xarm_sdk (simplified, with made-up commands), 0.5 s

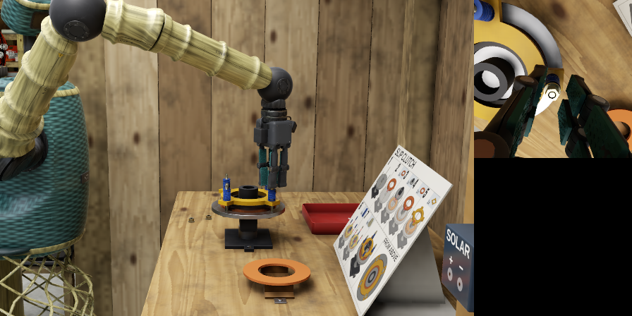R 772 -220 177, 0 0 -100, 64 -76 0, 25. Base. Camera 881 -1688 512, -13 97 -19, 99 14 1
arm.set_servo_cartesian([772.0, -219.6, 177.2, 180.0, 0.0, 40.2])
arm.set_gripper_position(188)
base.move(0.0, 0.0, 0.0)

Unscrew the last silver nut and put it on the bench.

arm.set_servo_cartesian([770.8, -219.6, 176.7, 179.7, 0.2, -24.2])
base.move(0.1, 0.1, 0.0)
